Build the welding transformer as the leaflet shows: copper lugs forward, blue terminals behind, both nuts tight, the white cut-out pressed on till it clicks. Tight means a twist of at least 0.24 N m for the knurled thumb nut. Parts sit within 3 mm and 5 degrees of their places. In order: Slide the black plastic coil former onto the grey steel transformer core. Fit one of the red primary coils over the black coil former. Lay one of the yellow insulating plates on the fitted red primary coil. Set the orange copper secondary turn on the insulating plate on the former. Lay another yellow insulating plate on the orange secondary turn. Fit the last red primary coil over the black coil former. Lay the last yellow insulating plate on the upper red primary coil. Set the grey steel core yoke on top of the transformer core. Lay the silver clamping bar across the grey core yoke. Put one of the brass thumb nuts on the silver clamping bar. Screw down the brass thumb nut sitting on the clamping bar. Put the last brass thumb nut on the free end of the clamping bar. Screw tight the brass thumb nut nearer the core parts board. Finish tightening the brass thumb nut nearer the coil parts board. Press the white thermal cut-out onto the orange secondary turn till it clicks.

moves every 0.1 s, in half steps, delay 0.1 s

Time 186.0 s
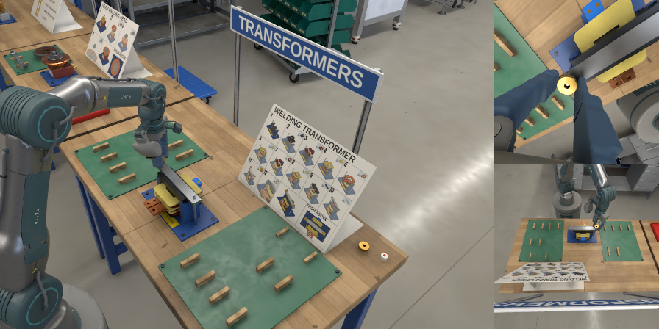C540 R438705489501600500468500405031e401609408

R487496508502624502500
R490496512502624500500
R492496514502626500500
R497496515502626500500
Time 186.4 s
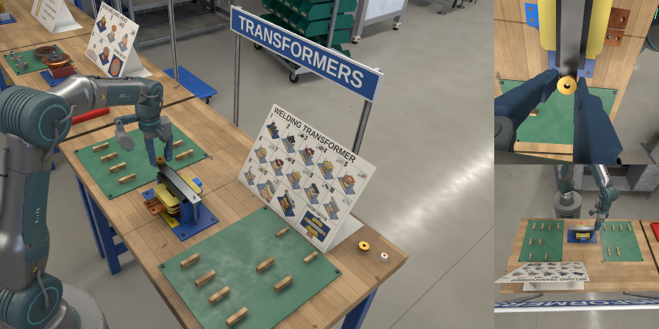C540 R436705491500600499407500464031e400609409

R501496516502624500500
R505496515502624498500
R508496513502626498500
R512496510502626498500
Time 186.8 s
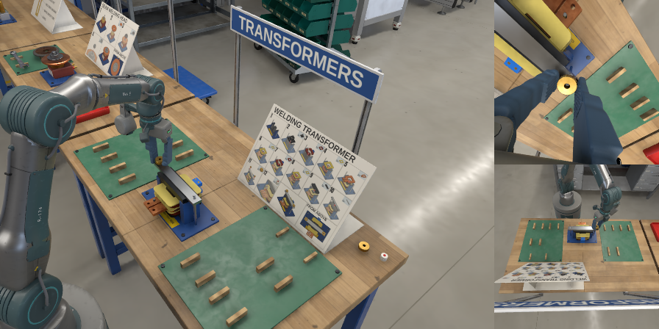C540 R436705495499600499413500550031e401611412

R514496508502626498500
R517496505502626498500
R518496501500624498500
R518496497500624498500
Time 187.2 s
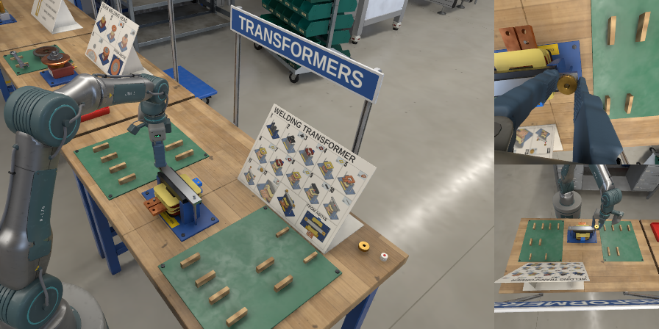C540 R438705497499600500484500599031e403612414

R517496493500624498500
R516496489500626498500
R514496485500626498500
R511496484498626498500
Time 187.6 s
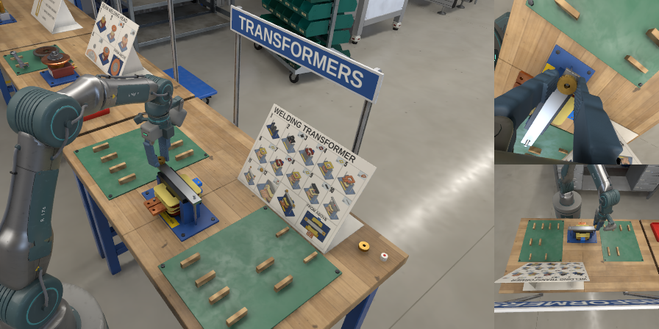C540 R442705496499600501574500567031e404612413

R509496480498624498500
R504496479498624498500
R500496480498616498500
R500496486500576500500
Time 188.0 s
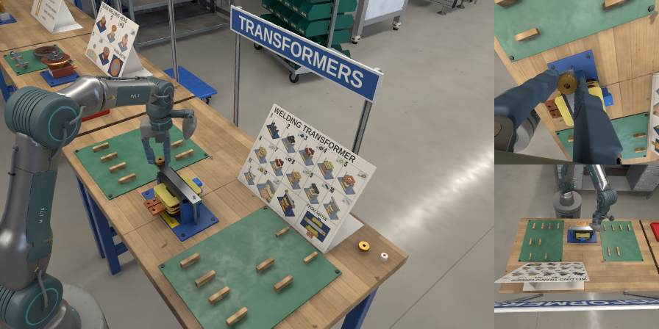C540 R443705493500600501600500497031e404611412

R499496492500532500500
hold
hold
R502496498500482500510
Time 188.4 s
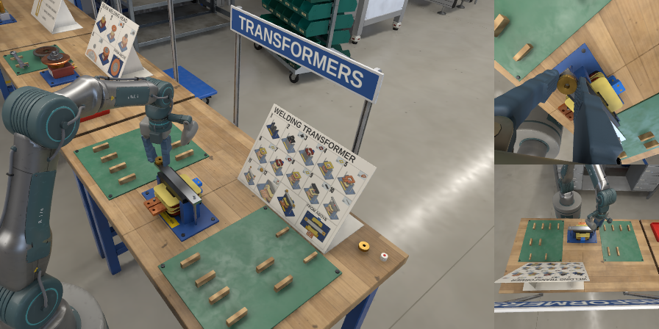C540 R443705492500600501596500473031e404611411

R504496501500462500507
R505496505500426500500
R500498512500396500500
R493498517500378500500
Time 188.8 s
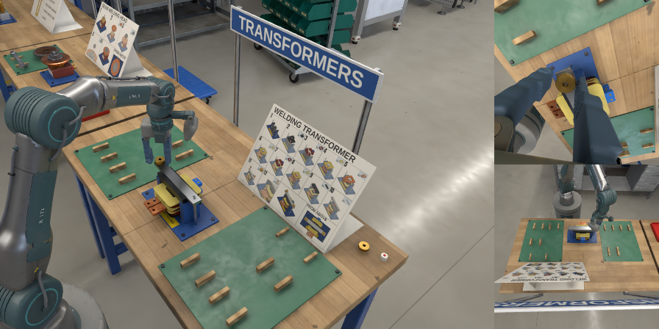C540 R444704493500600500600500509038e404611411

R489498516500374500500
R486498513500374500500
R485498509500376500500
R483498505500376500500
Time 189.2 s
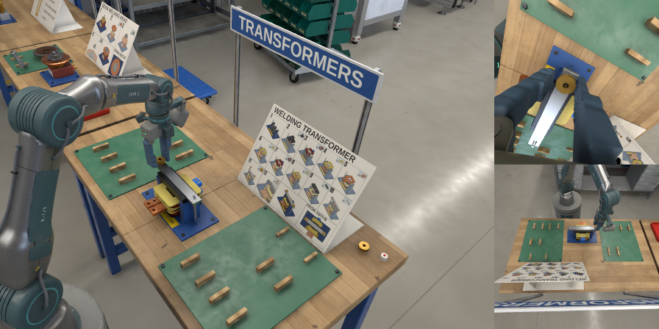C540 R442705497500600500556500583038e404612414

R482496501500374502500
R481496497500374502500
R481496493500374502500
R482498489500376500500
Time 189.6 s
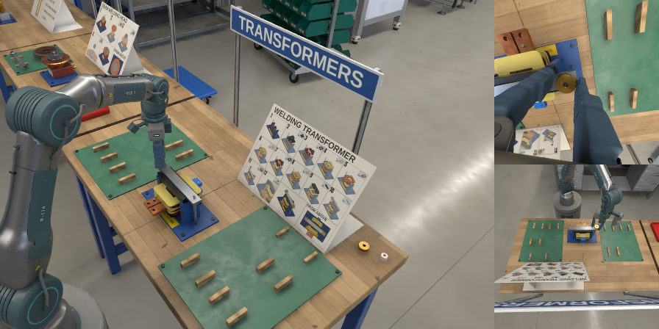C540 R438705497500600500461500592038e402612414

R485496484500376500500
R489498482500374500500
R490498479500374502500
R494498479500374502500
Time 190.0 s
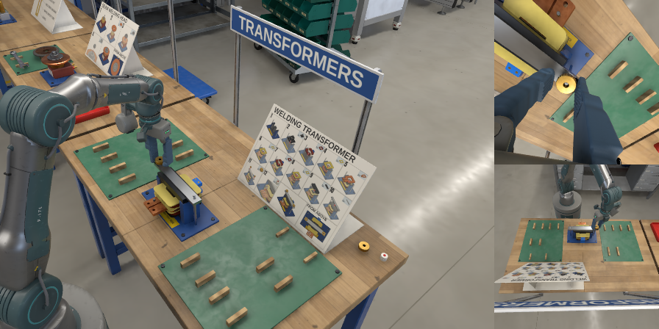C540 R435705495500600500408500538038e401611412

R500496478500376500500
R504496479500376500500
R507496481500374500500
R511496482500374500500
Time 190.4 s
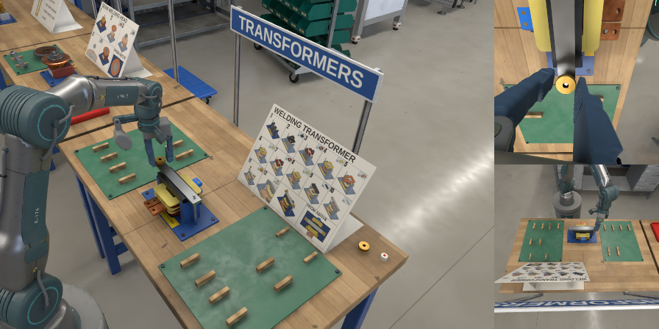C540 R435705491500600500412500453038e400609409

R515498483500374500500
R518498489500376500500
R517498493500376498500
R518498497500374498500
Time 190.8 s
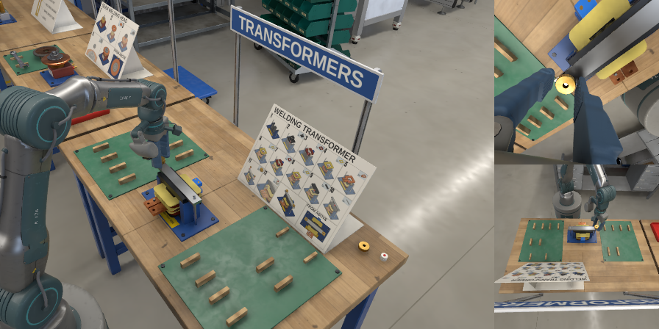C540 R439705489500600500480500402038e401609407

R518498501500374500500
R519498505500374500500
R516496507500382500500
R507496505500424500500
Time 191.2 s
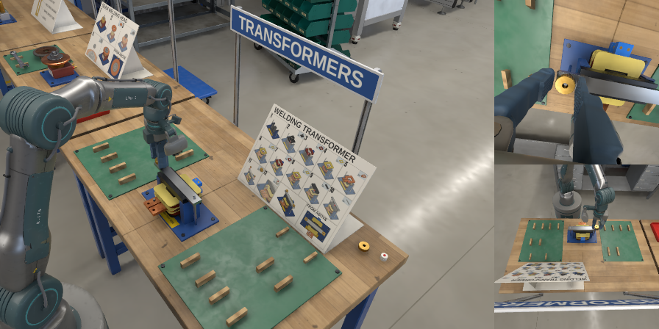C540 R442705489500600500564500423038e403610409

R502498502500470500500
hold
hold
R495496497502516500487
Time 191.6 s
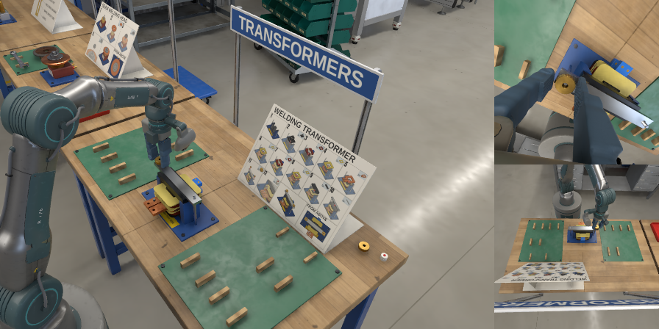C540 R443705490500600500580500440038e403610410

R491496495502536500500
R489496494500572498500
R488498490500604500500
R484498491500622500500
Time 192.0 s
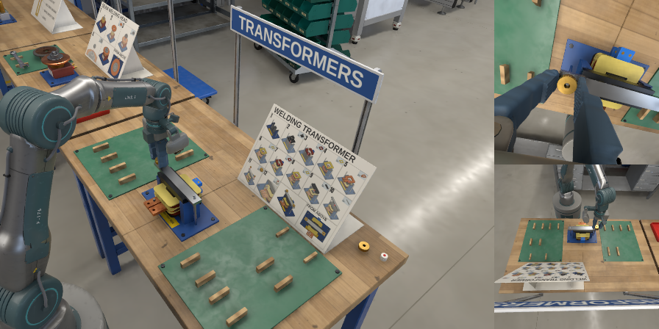C540 R441705490501600500554500416031e403610409

R483498493500626500500
R481498497500626500490
R482498501500626500500
R485498505500626502500
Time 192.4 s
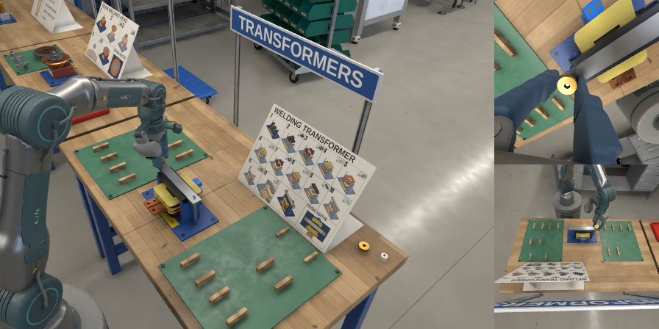C540 R438705489501600500469500405031e401609408

R485498509502626502500
R490498512502624500500
R492498514502624500500
R497498515502626500500
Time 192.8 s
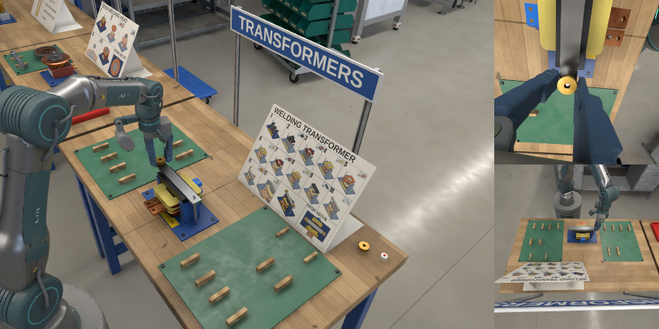C540 R436705492500600499403500474030e401610410

R501498516502626500500
R505498515502626500500
R508498513502624498500
R512498510502624498500
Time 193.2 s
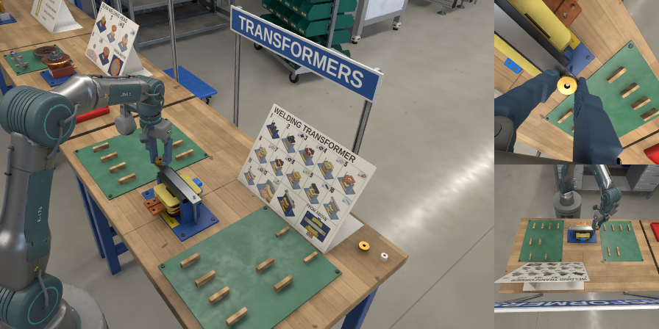C540 R436705495499600499413500550030e401611412

R514498508502626498500
R517498505502626498500
R516498501502626498500
R518498497500624498500
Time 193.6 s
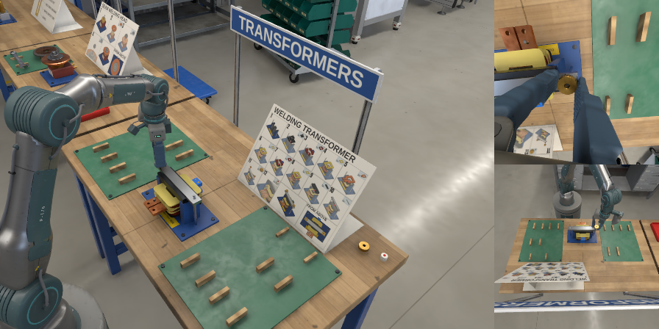C540 R438705497499600500484500599030e403612414

R517498493500624498500
R516498489500626498500
R514498485500626498500
R511496484500624498500
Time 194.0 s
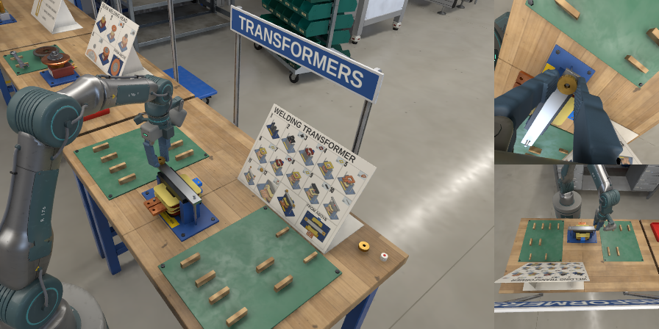C540 R442705496499600501566500575030e404612414

R509496480498624498500
R504496479498626498500
R500496480498618498500
R500496486500576500500
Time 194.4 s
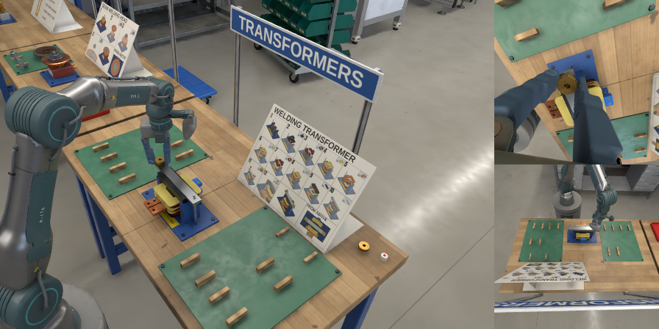C540 R443705493500600501600500496030e404611412

R499496492500530500500
hold
hold
R499496496500498500513
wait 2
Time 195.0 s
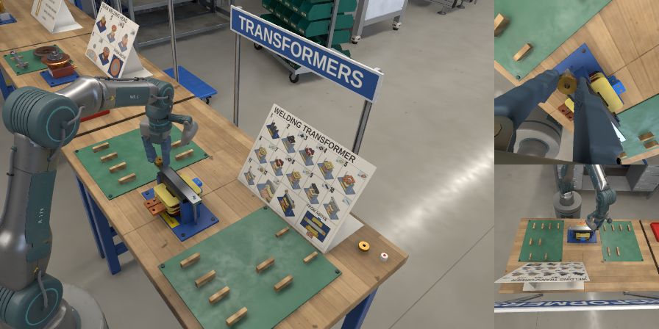C540 R443705492500600501596500473030e404611411

hold
hold
hold
R500498498
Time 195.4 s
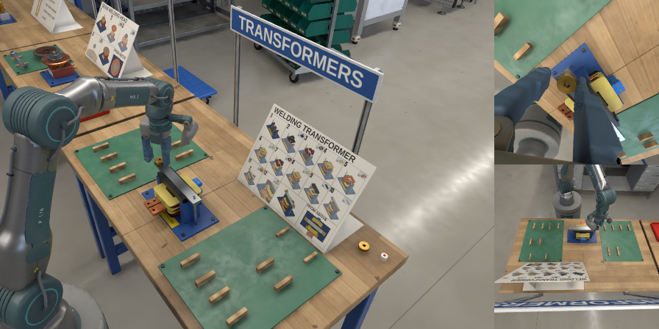C540 R443705492500600500597500474043e404611411

R504496497
R507492495
R507482495
R505472495
R502460498
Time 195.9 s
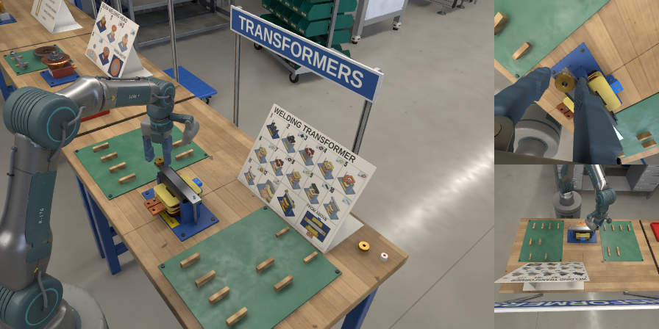C540 R444704492500600500597500474043e404611410

R502454498
R499460496
R499474496
R500486498
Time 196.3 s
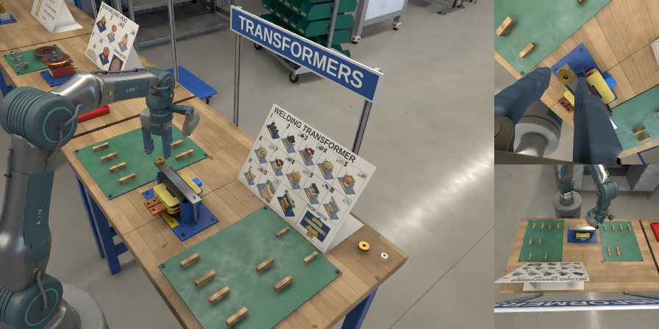C540 R444696491500600501597500474043e403610409

hold
hold
hold
B500497500
B500488500
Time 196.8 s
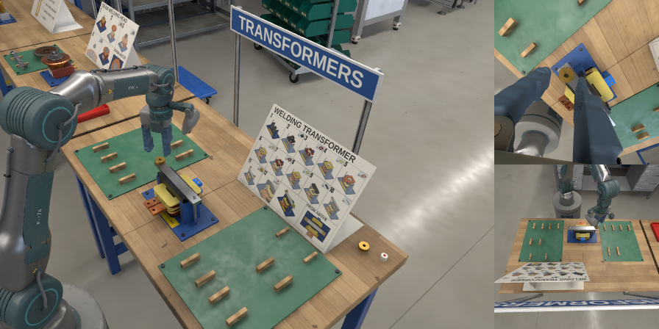C540 R445694492500600500597500474043e403610409

B501475500
B502461500
B502450500
B502441500
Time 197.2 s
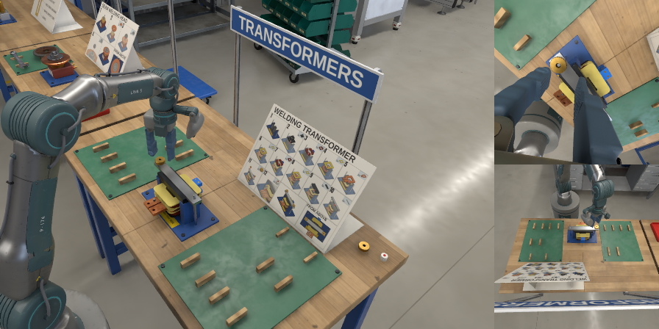C540 R450694485500600500597500474043e409610401

B503436500
B503433500
B503433500
B502437500
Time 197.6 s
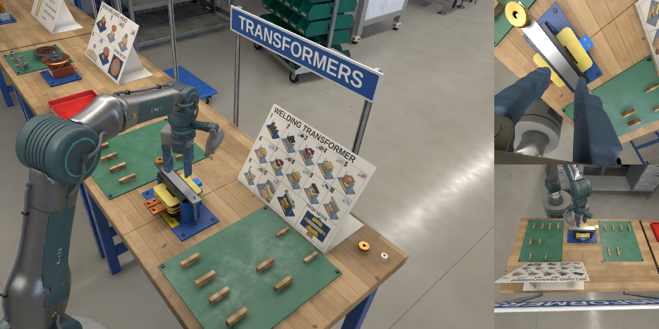C540 R466694465500600500597500474043e424610382

B502443500
B502453500
B502464500
B501477500
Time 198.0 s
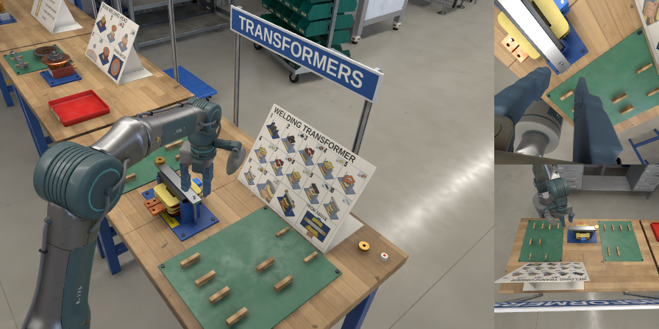C540 R480694446500600501597500474043e439610363

hold
hold
hold
hold
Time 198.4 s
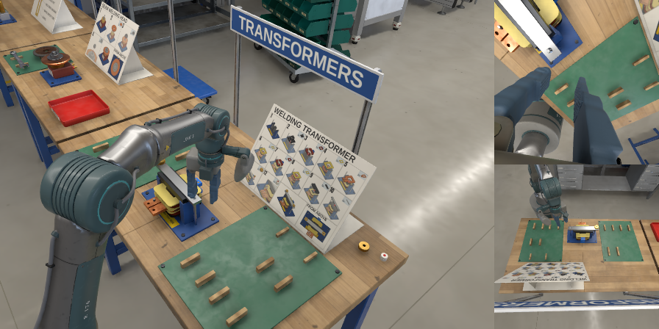C540 R484694441500600501597500474043e442610358

hold
R521486494506486497504
R543478492511472494500
R573480489520456484500
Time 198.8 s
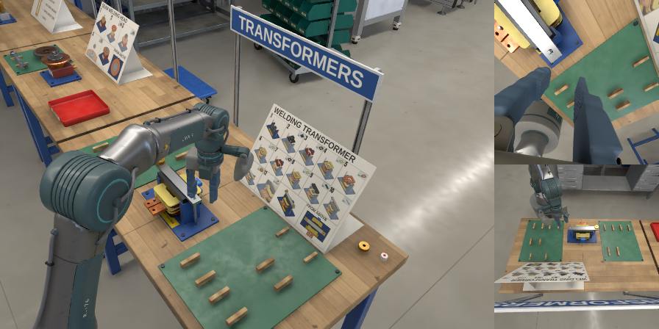C540 R485694442501600501597500477043e442609358

R592492490526446477500
R600502491529440467500
R600508493527438459500
R594512492524436451500
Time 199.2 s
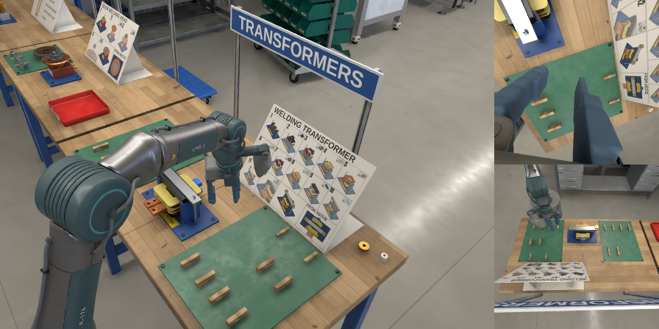C540 R502692440511597519598486511047e444607351

R592514490517438446500
R589516488506440444500
R588516491498440441500
R588518491488440443500
